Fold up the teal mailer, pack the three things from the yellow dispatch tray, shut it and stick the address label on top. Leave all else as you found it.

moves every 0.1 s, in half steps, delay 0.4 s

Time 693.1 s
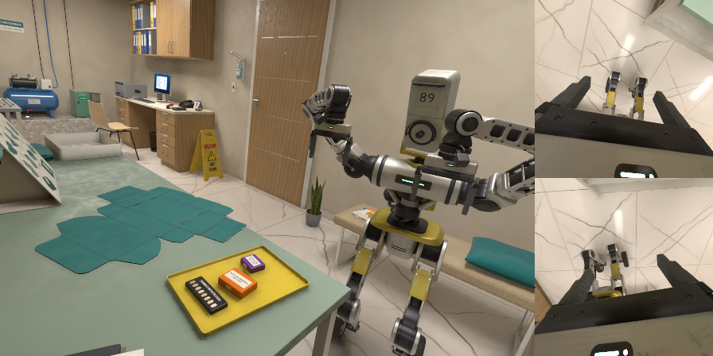C518 R558560492500600500417500556110e551522562 L619567427500600500417500555110e690525423

hold
B500500498
B500500492
B499500483
B498500474
R500500502 B498500466
B498500459
L498500500 B497500452
L498500502 B497500445
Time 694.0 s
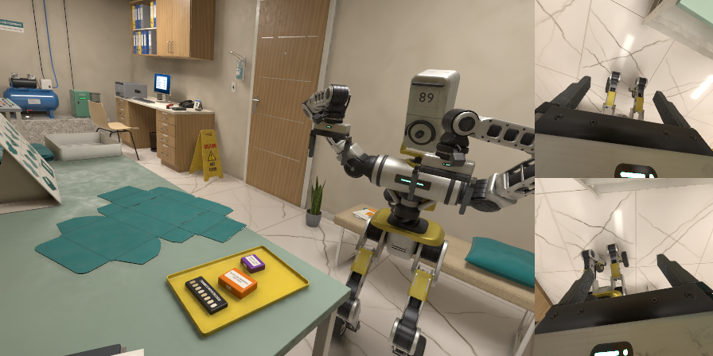C518 R557560496500600500419500559110e554522567 L616567428500600500419500558110e686525422

B497500439
B496500434
R500500502 B496501429
B496501425
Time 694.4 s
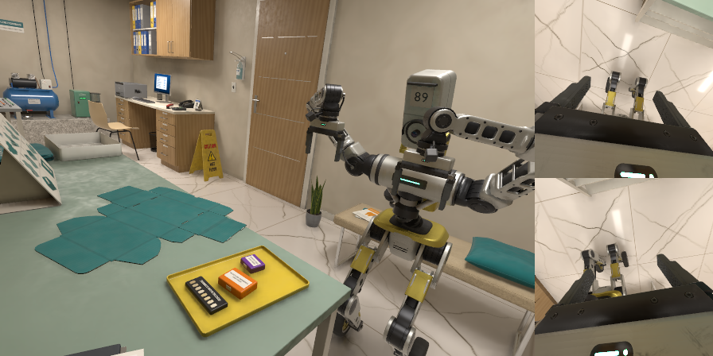C518 R555560510500600500428500569110e562522582 L605567435500600500427500569110e672525420

B495500422
B495500420
B495500418
L500500500 B496501417
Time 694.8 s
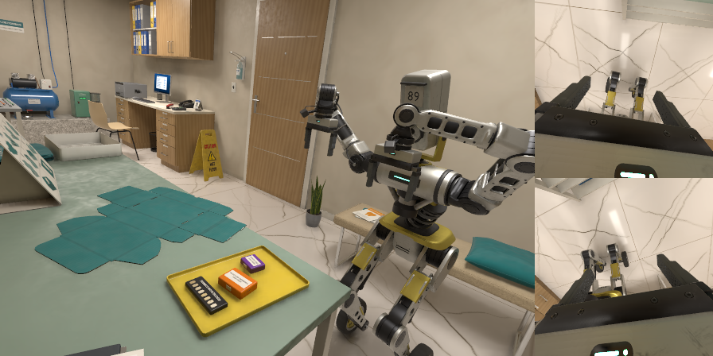C518 R556560532500600500443500582110e578522602 L589567448500600500443500582110e651525420

B496501418
B495500419
B495500421
B496500424
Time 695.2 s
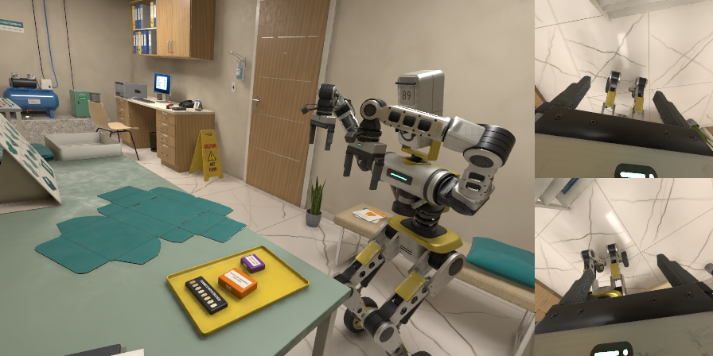C518 R563560557500600500465500594110e602522620 L575567468500600500465500594110e627525425

B496500428
B496500433
B497500438
B497501444
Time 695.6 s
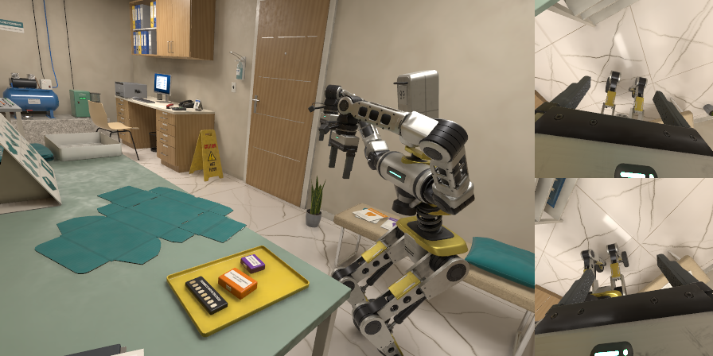C518 R576560580499600500489500599110e628522631 L565567491500600500488500599110e606525436

B497501450
R500500498 L500500498 B497500457
B498500465
R498500500 B499500474
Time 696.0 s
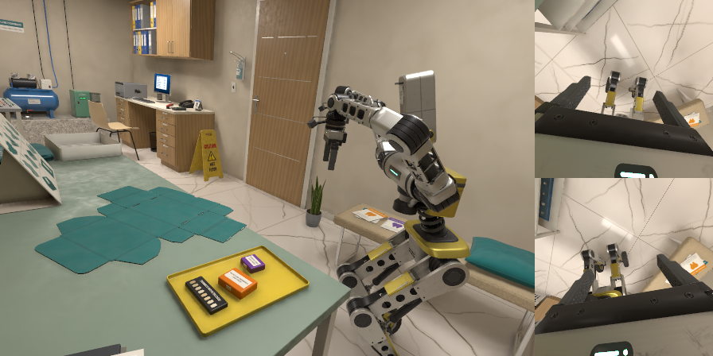C518 R590560596499600500509500600110e650522636 L562567510500600500508500600110e592525448

B499500482
L500500498 B499500490
L500500498
R498500498
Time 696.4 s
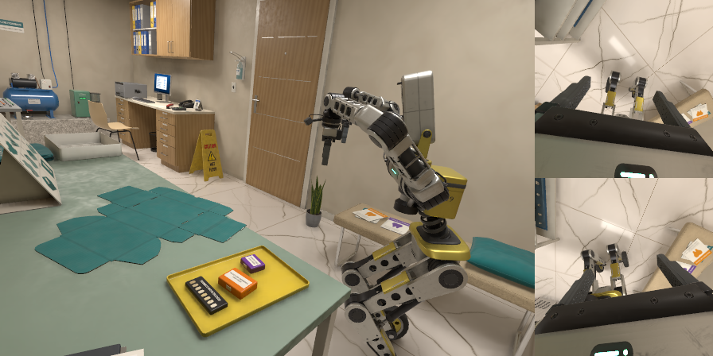C518 R600560604499600500521500598110e663522636 L562567522500600500520500598110e585525456

hold
R500500500
hold
hold
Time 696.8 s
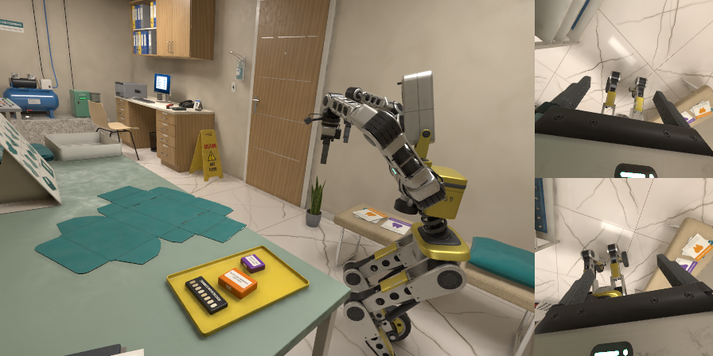C518 R602560605499600500524500597110e665522636 L562567524500600500523500597110e584525457

hold
B504500499
B511500498
B520500497
B529500496
B538500494
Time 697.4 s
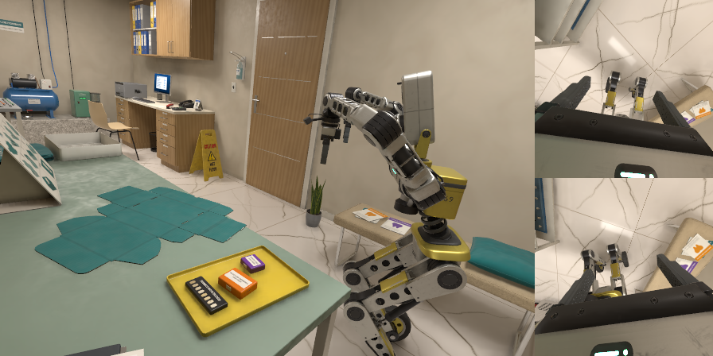C518 R602560605499600500524500597110e665522636 L562567524500600500523500597110e583525457

B545500493
B551499492
B556499491
B561499490
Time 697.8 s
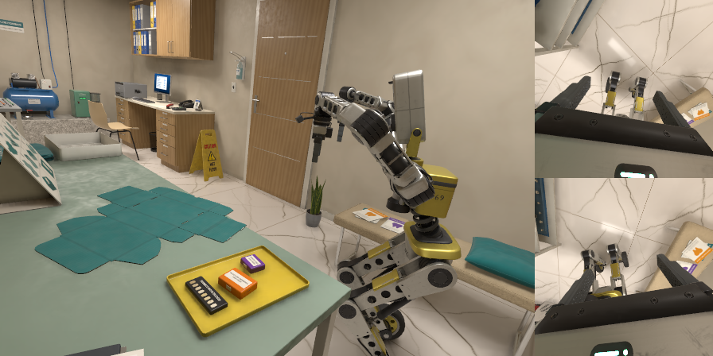C518 R591560609499600500525500597110e655522638 L550567529500600500524500597110e571525461

B565500489
B568500489
B569499489
B570499489
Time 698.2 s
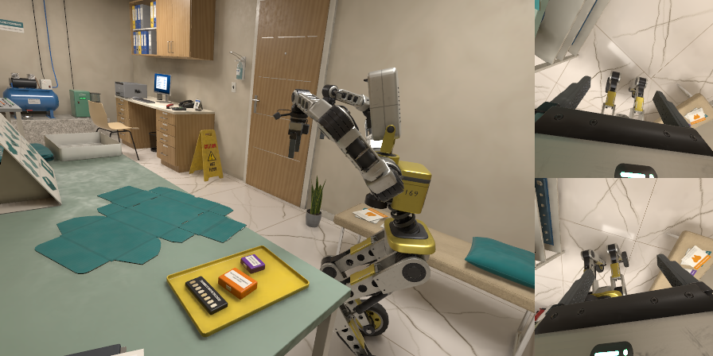C518 R570560617499600500527500596110e634522645 L527567538500600500527500596110e546525469

B569499489
B567500489
B564500490
B561499490
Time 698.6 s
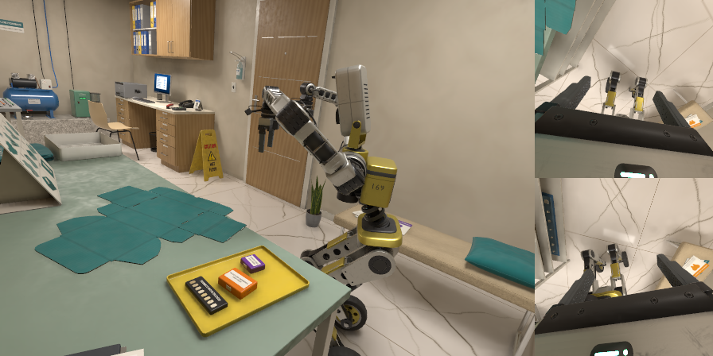C518 R544560627499600500531500595110e609522653 L498567550500600500530500595110e515525481

B556499491
B550499492
B543500493
B536500494
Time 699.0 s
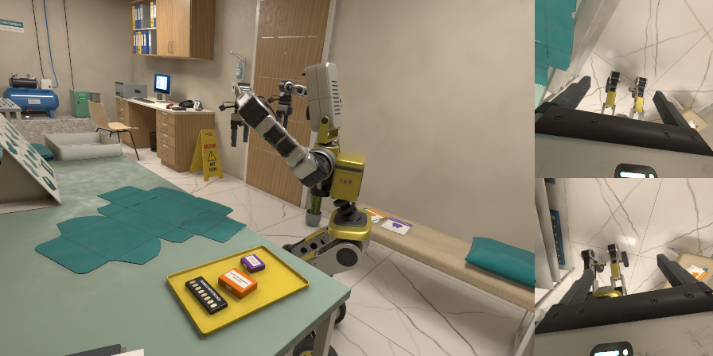C518 R519560638500600500534500594110e586522662 L471568562500600500533500594110e486525492

B528500496
B519500497
B510500498
hold
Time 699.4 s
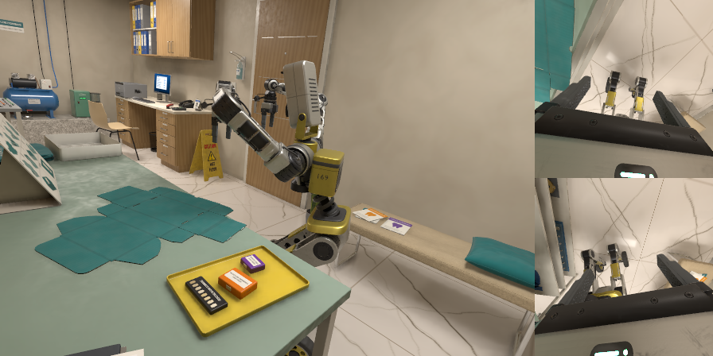C518 R503560646500600500536500593110e570522668 L453568571500600500535500594110e466525501

hold
hold
hold
hold
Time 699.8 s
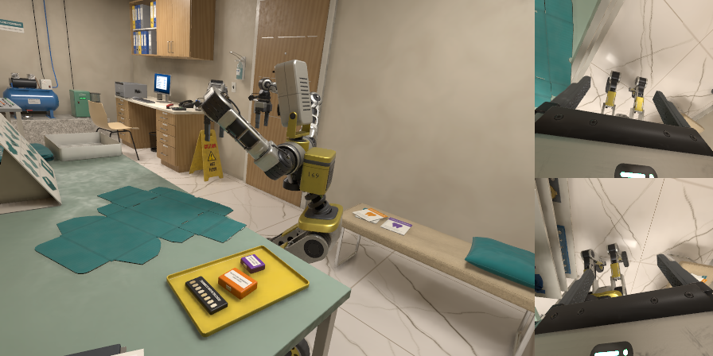C518 R499560648500600500536500593110e566522670 L448568573500600500536500593110e461525504

B500500502
B502500508
B505500517
B508500528
R498500500 B510500538
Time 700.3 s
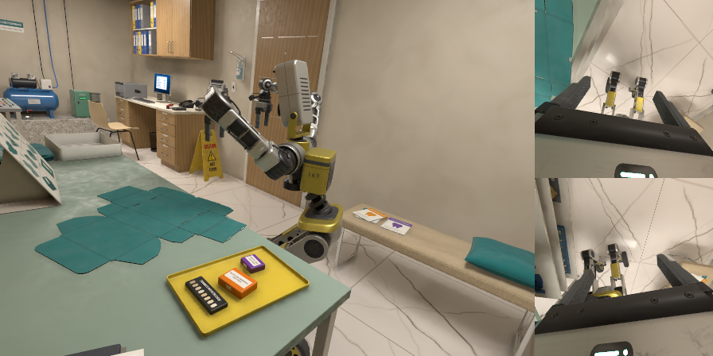C518 R499560648500600500536500593110e566522670 L449567573500600500535500593110e461525503

L500500498 B512501546
B513501553
R498500498 B515501561
B517501567
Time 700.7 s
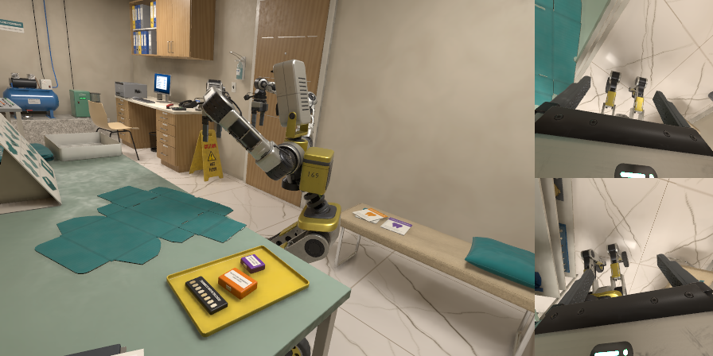C518 R489560645499600500529500596110e554522672 L445567566500600500528500596110e463525498

B519501572
B519501576
L500500498 B520501579
R500500500 B520502580
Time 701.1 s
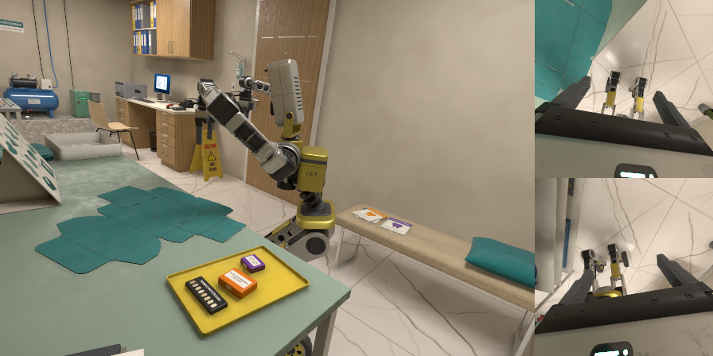C518 R469560634500600500511500599110e528521672 L440567549500600500510500599110e470525485

B521502580
B520502579
B519501577
B518501574
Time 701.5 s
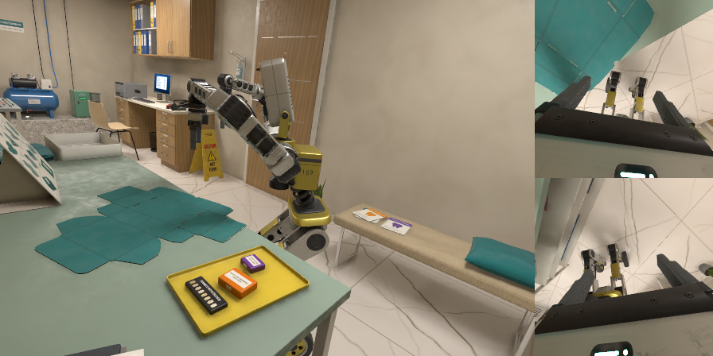C518 R445560615500600500487500599110e493521666 L437567526500600500487500599110e481525470

B518501569
B516501563
B514501556
B512501548
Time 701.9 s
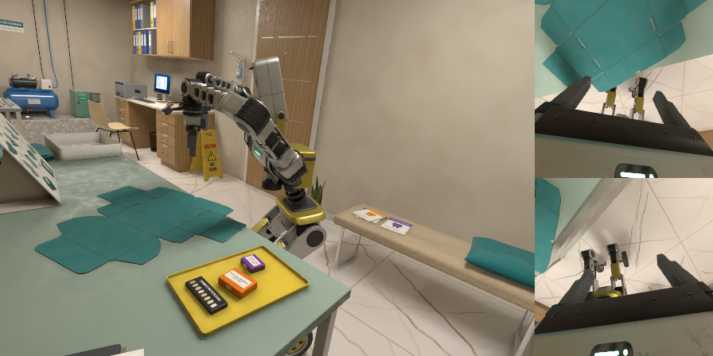C518 R427560592500600500465500594110e462521653 L440567503500600500464500593110e496525459

L500500502 B510500540
L498500502 B508500531
B506500521
R500500502 B503500511
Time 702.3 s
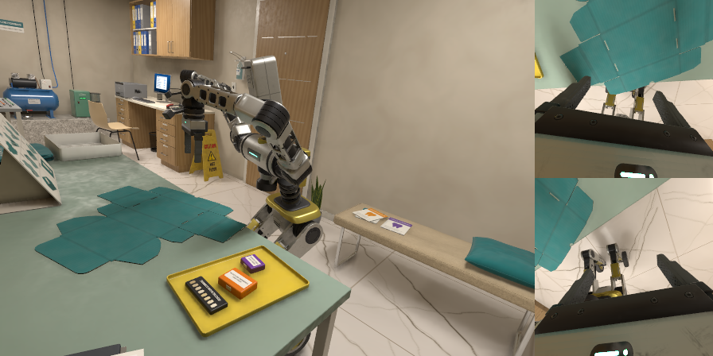C518 R417560572500600500449500586110e441521638 L446567486500600500448500586110e508525453

hold
R502500502 L500500502
hold
R500500500
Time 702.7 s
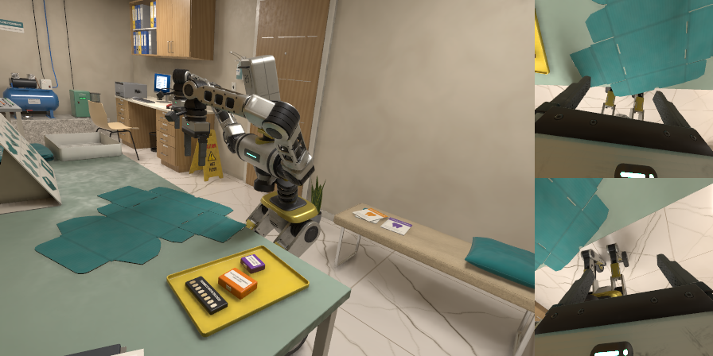C518 R414560563500600500443500582110e433521631 L448568480500600500442500582110e513525451

hold
hold
L485510501506476501460
L473520503512450500460
L467526502516440501460
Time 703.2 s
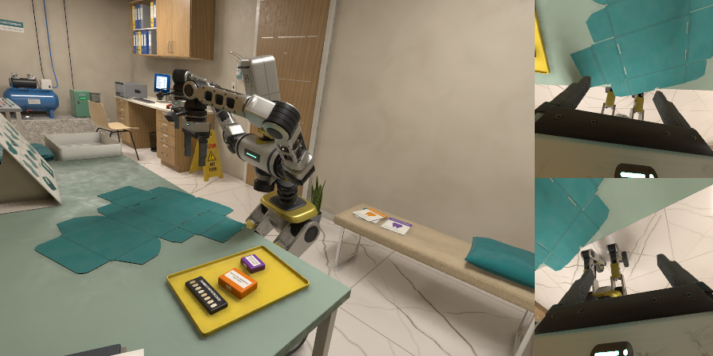C518 R414560564500600500443500582110e434522631 L448568480500600500442500582110e513525452

L467524502516440501470e492504500
L467522502516440501500
L465522501516440503500
L465524501516440503500
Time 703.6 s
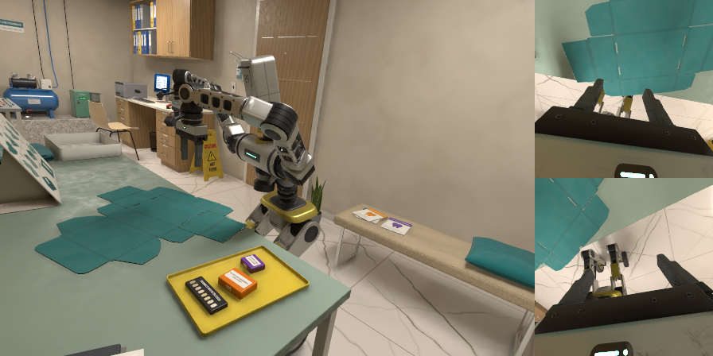C518 R414560564500600500443500582110e434522631 L443571481499600507421495561059e511527451

L465524501516442501500
L465522501514442501500e493500503
L463524501514440501500e497498506
L463522501516440503500e497498504
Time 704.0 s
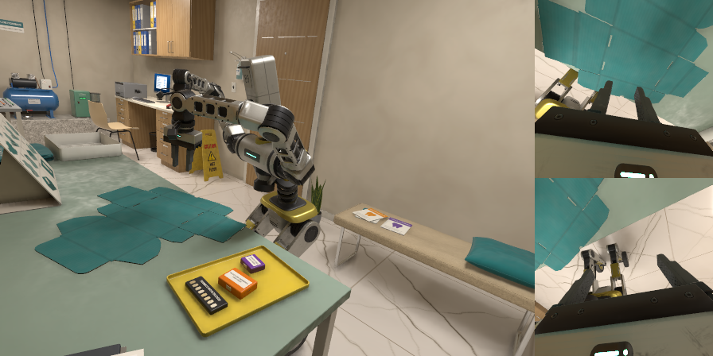C518 R414560564500600500443500582110e434522631 L436576481492598517403489519040e509528451

L464522499516440503500
L465522500514442503500
L465522500516442501500
L464522497516440501500
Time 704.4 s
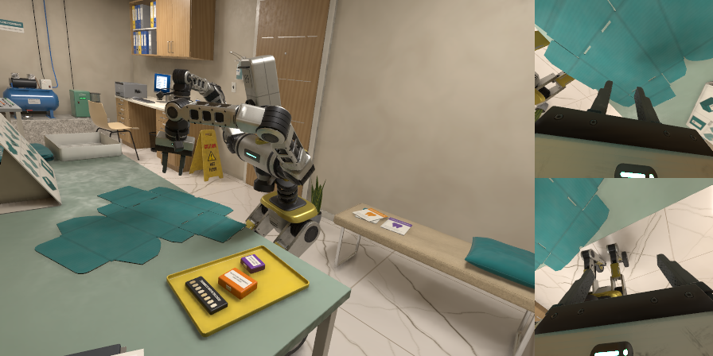C518 R414560564500600500443500582110e434522631 L428581481482596522404489474040e508528452

L464522497516440503500
L466524498514440503500e490486519
L468522498514444501500e488484522
L480512498510466502500
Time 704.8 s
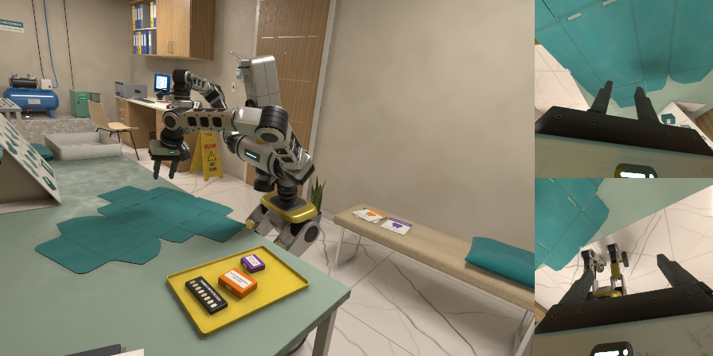C518 R414560564500600500443500582110e434522631 L420586481471593523426493434040e506528453

hold
L500500498500498500500
hold
hold
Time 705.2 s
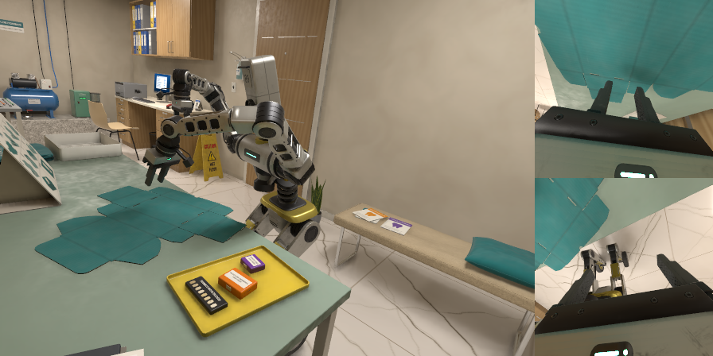C518 R414560564500600500443500582110e434521631 L414591481462591519455500411040e504526456

hold
hold
R500498502
R497496506500502502500
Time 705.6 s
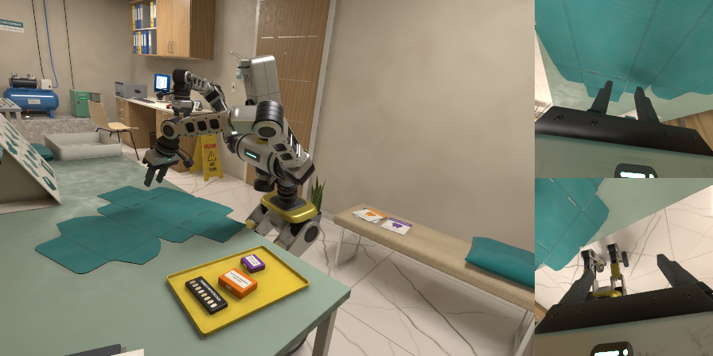C518 R414560564500600500443500582110e434522631 L414591480462591519456500410040e504526456

R496496509497504504500
R495494513497506506500
R495492517497508506500e515502517
R494490519497508506500e519502518
R494490521495508507500e518506522
R491490525495510507500e517508526
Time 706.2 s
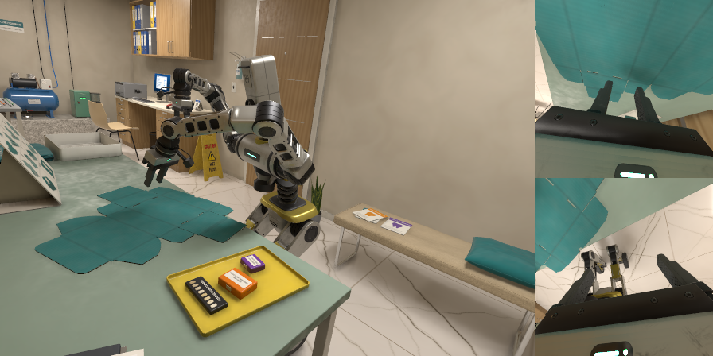C518 R413559566497600498445500584110e434522633 L414591481462591519456500410040e504526456

R492488529495512507500e517510526
R492488531494512509500e519514528
R492488531492512509500e521516530
R492488533490514508500e522520533
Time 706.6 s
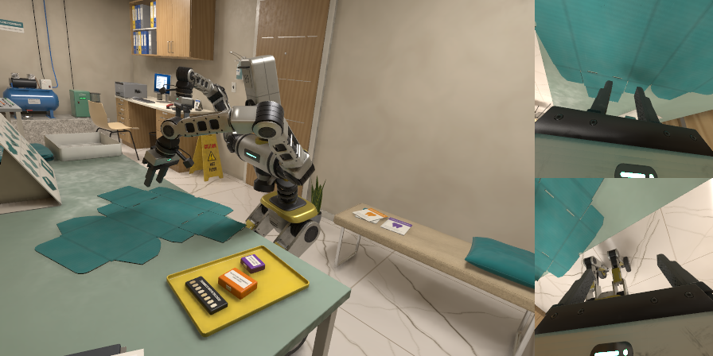C518 R412557570492600495451501587110e438524638 L414590481462591519456500410040e504526456

R493488535490514510500e522522533
R493490535490514510500e522526533
R493490537490514510500e520528532
R493492537488514508500e518534534
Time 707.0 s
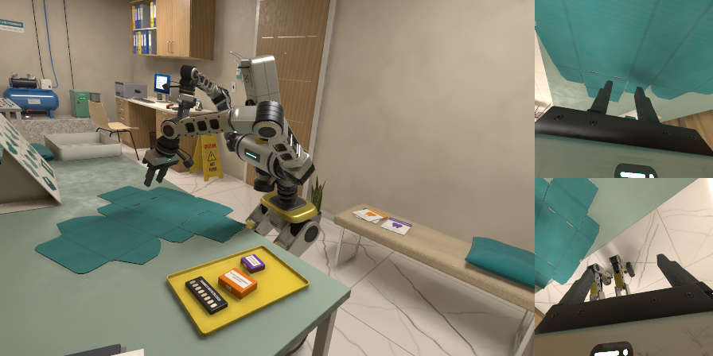C518 R410554577485598490460503592110e443527645 L414591480462591519456500410040e504526456

R495494536486514510500e516536532
R496496534486514510500e514540531
R496498532486514510500e513542527
R495500528486512508500e510542524
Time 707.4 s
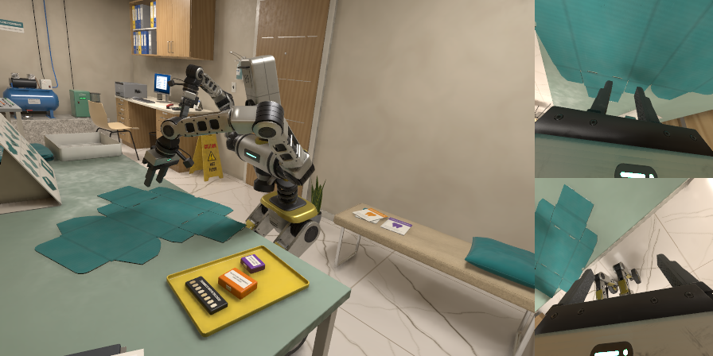C518 R409552585477596483469509595110e447534652 L414590480462591519456500410040e504526456

R495500526486510508500e506544523
R496500524486508510500e500548520
R494500519484508509500e497552518
R493500513484508509500
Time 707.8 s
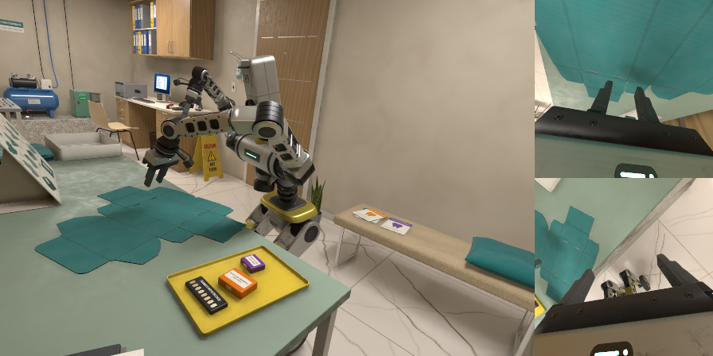C518 R408552592468592475478518596110e450543659 L414591480462591519456500410040e504526456

R494500509486506510500
R495500505486504510500e483546505
R496498499486504510500e479544502
R495496495486504512500e480538498
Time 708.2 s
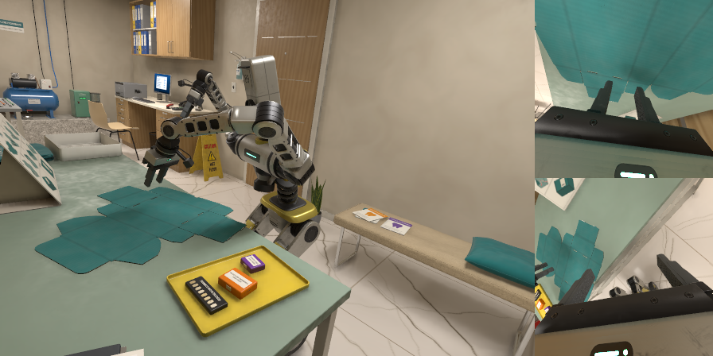C518 R406552596460586467482528594110e449554663 L414591481462591519456500410040e504526456

R496492491488502512500e476534496
R498488487490500512500e471530492
R499486485489500514500e468524488
R499482484489500514500e464520485
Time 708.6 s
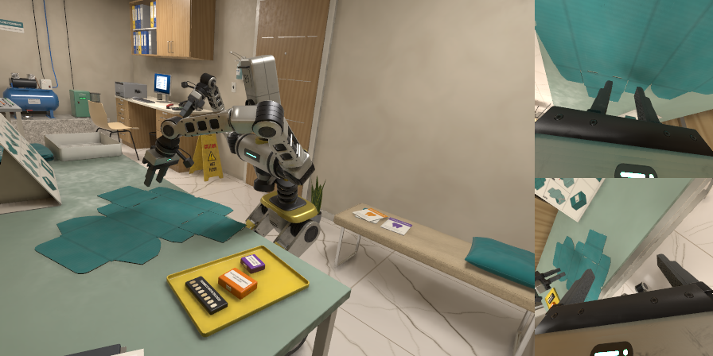C518 R405551596453578459482537591110e445564663 L414590480462591519456500410040e504526456

R500480480491500517500e467510483
R502478478493500517500e468506486
R506474479493498517500e468500484
R508470479495498517500
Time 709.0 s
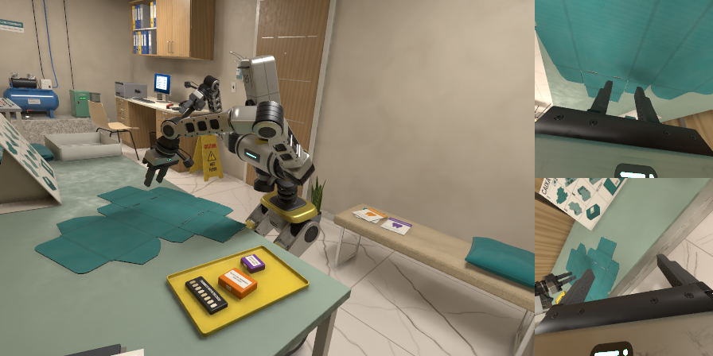C518 R405548593445569453478543588110e438569661 L414590481462591519456500410040e504526456

R510468480494500519500
R512466478494500519500
R513468472495500517500e472480476
R514482446495498505500e464464465
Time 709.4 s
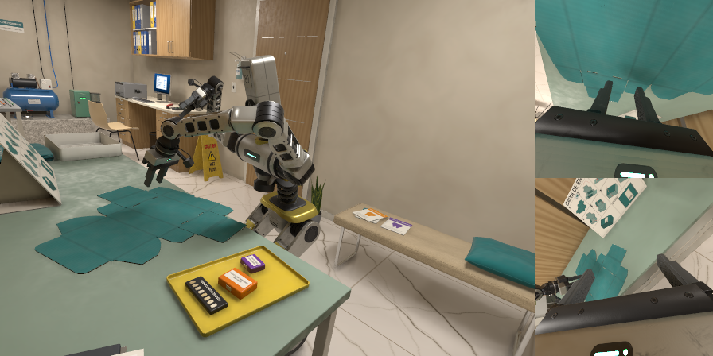C518 R406542589437559449472544585110e432569657 L414591481462591519456500410040e504526456

R513510411497496481500e465446459
R513542388502498460500e461440448
R518564383506500446500e455442435
R524576395510504445500e454456430
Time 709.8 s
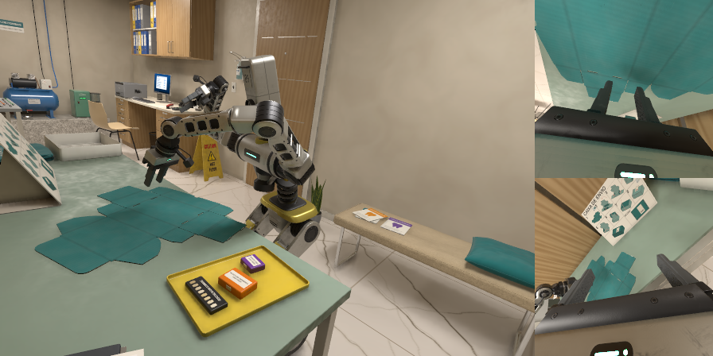C518 R409536581432550447467544583110e425564651 L414590481462591519456500410040e504525456

R527580412512508447500e461466429
R531580422515512452500e466470430
R535578433516514456500e471476429
R539574444520516461500e472482432
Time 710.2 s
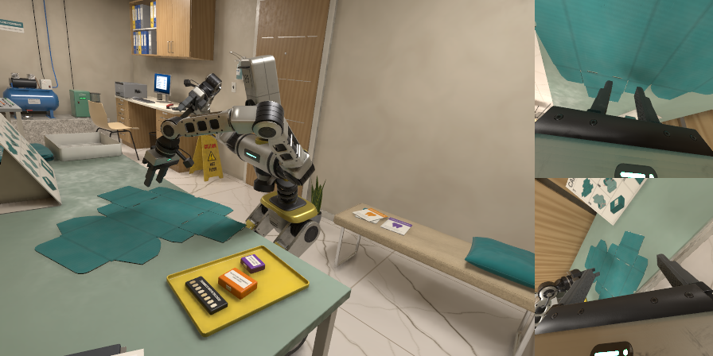C518 R413548558452572450484549586110e415553638 L414591480462591519456500410040e504526456

R539570455519518465500e478486433
R538566462520518471500e483488440
R534562470521518475500e486490444
R533556476520518479500e487494449
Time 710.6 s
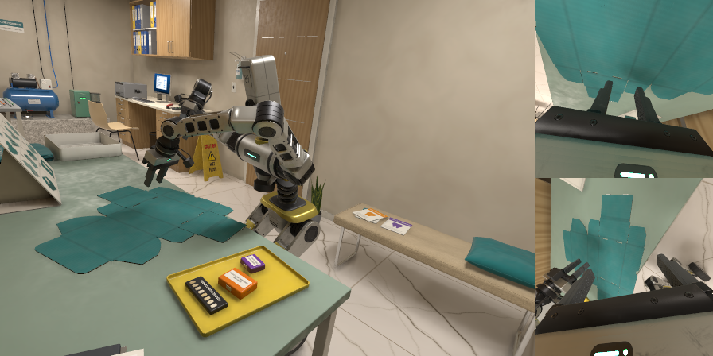C518 R420565543475590465509539592110e409547622 L414590480462591519456500410040e504526456

R532552482518518481500e491498453
R529546487517516485500e493498460
R526538491514514488500
R522532494514512490500
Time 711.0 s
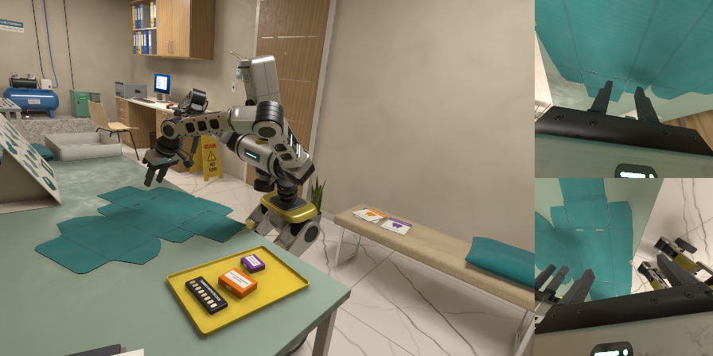C518 R428579536489598482528521594110e405545609 L414591480462591519456500410040e504526456

R517528495512510492500
R513522496509508496500
R511516498507506497500
R506510499
